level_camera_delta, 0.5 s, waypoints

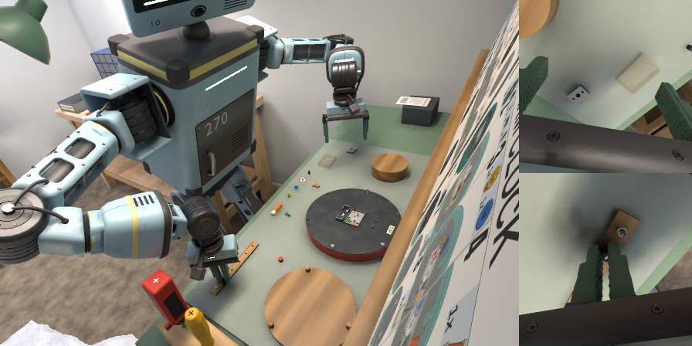R -205 624 472, -1 100 1, -100 -1 -8, 8. L 193 523 887, 0 100 -1, -99 0 14, 110. Base. Camera 651, -10 57 82, 98 18 0

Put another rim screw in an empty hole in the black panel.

R511463507499500499497 L500500500500500500500 B500500500
